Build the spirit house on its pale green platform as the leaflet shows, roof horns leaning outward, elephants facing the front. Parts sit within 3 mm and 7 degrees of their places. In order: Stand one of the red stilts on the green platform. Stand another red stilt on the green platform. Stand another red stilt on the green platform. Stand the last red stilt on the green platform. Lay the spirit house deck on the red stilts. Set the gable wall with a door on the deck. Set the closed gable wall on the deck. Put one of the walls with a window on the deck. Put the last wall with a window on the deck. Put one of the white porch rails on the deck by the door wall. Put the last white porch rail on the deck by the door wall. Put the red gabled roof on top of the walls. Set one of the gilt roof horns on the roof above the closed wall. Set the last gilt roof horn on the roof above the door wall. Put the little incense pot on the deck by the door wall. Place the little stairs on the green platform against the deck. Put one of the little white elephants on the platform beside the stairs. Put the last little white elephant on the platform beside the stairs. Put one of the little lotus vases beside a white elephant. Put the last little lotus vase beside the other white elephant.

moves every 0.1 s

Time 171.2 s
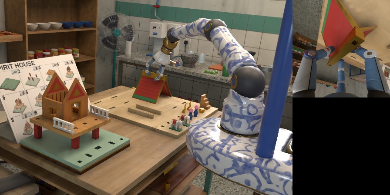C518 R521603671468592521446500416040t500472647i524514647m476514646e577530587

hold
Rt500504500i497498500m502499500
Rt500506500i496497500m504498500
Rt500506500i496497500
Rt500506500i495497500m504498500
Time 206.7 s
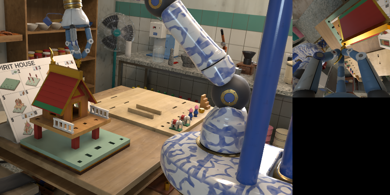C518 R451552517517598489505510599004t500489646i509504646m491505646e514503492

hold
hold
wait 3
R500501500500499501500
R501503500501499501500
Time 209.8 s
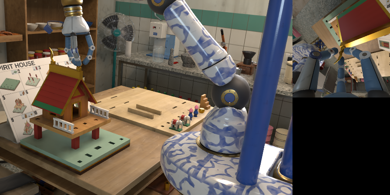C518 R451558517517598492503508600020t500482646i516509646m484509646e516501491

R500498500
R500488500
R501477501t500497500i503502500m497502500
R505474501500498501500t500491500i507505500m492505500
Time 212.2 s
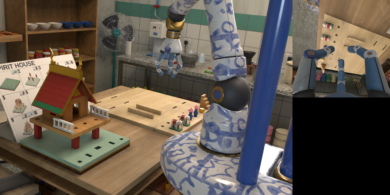C518 R535578583496600503428495569040t500472646i524514646m475514646e554487505

R541528536502491502500
R541529535502491501500
R542531535503491501500
R541531535503492501500
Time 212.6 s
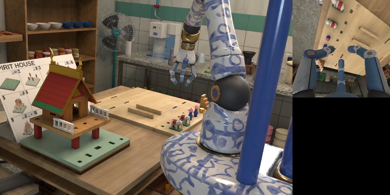C518 R552591598494600505420492559040t500472646i524514646m475514646e557494519

R541532534502494501500
R541533533502496501500
R541534531501497501500
R541534530501499500500
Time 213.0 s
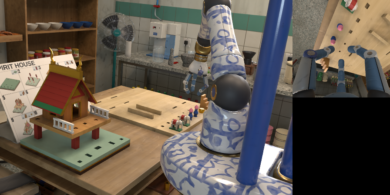C518 R569605612492600505416490554040t500472646i524514646m475514646e564505534

R540536529
R535535525
R530532520
R519528514
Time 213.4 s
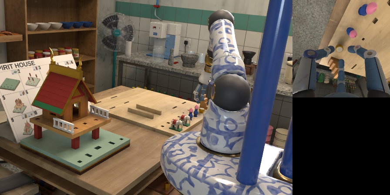C518 R584619621492600506416490554040t500472646i524514646m475514646e572519545

R509523508
R503515504
R501508501
hold
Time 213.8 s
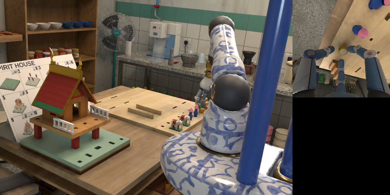C518 R585625623492600506416490554040t500472646i524514646m475514646e574525548

R499501500
hold
hold
hold
R499504500
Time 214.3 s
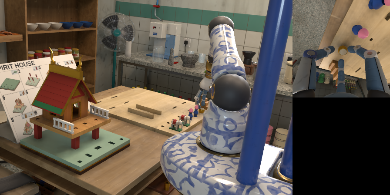C518 R585625623492600506416490554040t500472646i524514646m475514646e574525548

R499509501500500501500
R499512501
R499511501
R499507501
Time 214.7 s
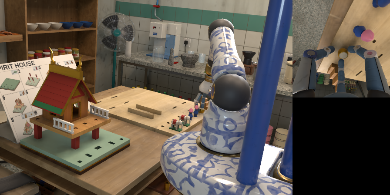C518 R584630623492599506417489554040t500472646i524514646m475514646e574527550

hold
R500500500
Rt500502500i498499500m502499500
Rt500504500i496498500m504498500
Rt500504500
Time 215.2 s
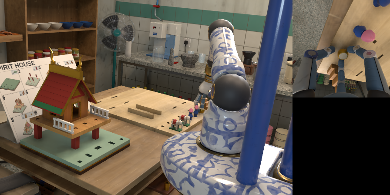C518 R584630623492599506417489554035t500474646i522513646m477513646e574528550

Rt500504500i496498500m504498500
Rt500504500i496498500m504498500
Rt500504500i496498500m504497500
Rt500504500i501500500m499500500
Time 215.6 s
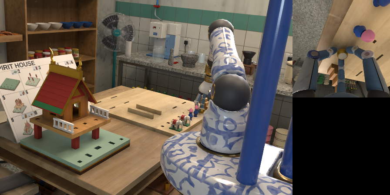C518 R584630623491599506417489554029t500479646i520511647m480512647e574528550

Rt500504501i501501500
Rt500504500
Rt500505500
Rt500506500
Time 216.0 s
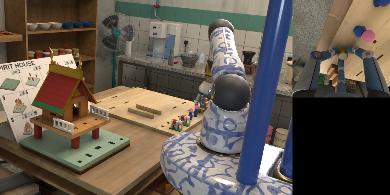C518 R584630623492599506417489554028t500483647i521512647m478512647e574528550

Rt500501499i497498499m503499499
Rt500503498i493496497m508496497
Rt500505497i490494496m511494496
Ri491495496m509495496
